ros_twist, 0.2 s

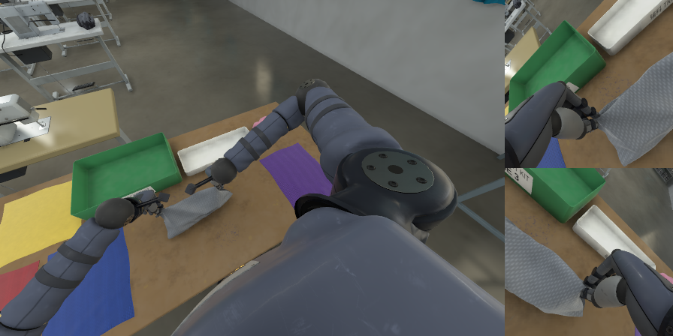R 438 -142 101, -10 1 -100, 99 -10 -10, 0, tips 14 39 125, 19 52 126, 4 49 125, -12 47 122, -28 49 109. L 490 78 101, -11 3 -99, -95 29 11, 0, tips 16 -40 125, 25 -51 126, 4 -47 126, -13 -47 122, -27 -49 109. Base. Head -40 56. Camera 105 -46 698, 43 -36 -83, -64 -77 0

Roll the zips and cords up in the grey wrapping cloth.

right_twist: {linear: {x: 0.044, y: -0.020, z: -0.035}, angular: {x: -0.04, y: -0.08, z: -0.07}}
right_gripper: {position: 0.000}
right_thumb: {thumb_x: 0.000, thumb_y: 0.000, thumb_z: 0.000}
right_index: {index_x: 0.000, index_y: 0.000, index_z: 0.000}
right_middle: {middle_x: 0.000, middle_y: 0.000, middle_z: 0.000}
right_ring: {ring_x: 0.000, ring_y: 0.000, ring_z: 0.000}
right_little: {little_x: 0.000, little_y: 0.000, little_z: 0.000}
left_twist: {linear: {x: 0.000, y: 0.000, z: 0.000}, angular: {x: 0.00, y: 0.00, z: 0.00}}
left_gripper: {position: 0.001}
left_thumb: {thumb_x: 0.000, thumb_y: 0.000, thumb_z: 0.000}
left_index: {index_x: 0.000, index_y: 0.000, index_z: 0.000}
left_middle: {middle_x: 0.000, middle_y: 0.000, middle_z: 0.000}
left_ring: {ring_x: 0.000, ring_y: 0.000, ring_z: 0.000}
left_little: {little_x: 0.000, little_y: 0.000, little_z: 0.000}
cmd_vel: {linear: {x: 0.000, y: 0.000}, angular: {z: 0.00}}
head: {pan: 0.00, tilt: 0.00}
